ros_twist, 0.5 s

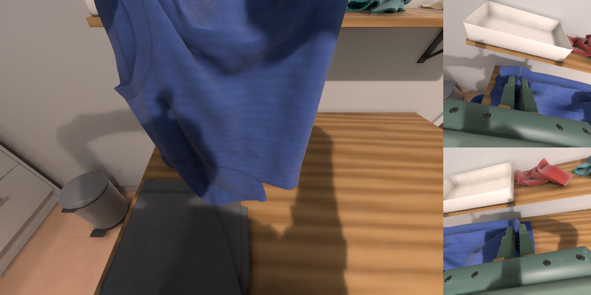R 499 -103 1246, 87 9 -49, 10 -99 0, 10. L 499 104 1240, 86 0 -51, 0 -100 0, 10. Base. Head 0 45. Camera 228 1 1205, 71 0 -71, 0 -100 0

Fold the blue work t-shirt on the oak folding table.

right_twist: {linear: {x: 0.000, y: 0.000, z: 0.000}, angular: {x: 0.00, y: 0.00, z: 0.00}}
right_gripper: {position: 0.006}
left_twist: {linear: {x: 0.000, y: 0.000, z: 0.000}, angular: {x: 0.00, y: 0.00, z: 0.00}}
left_gripper: {position: 0.005}
cmd_vel: {linear: {x: -0.054, y: -0.108}, angular: {z: -0.004}}
head: {pan: 0.00, tilt: 0.00}
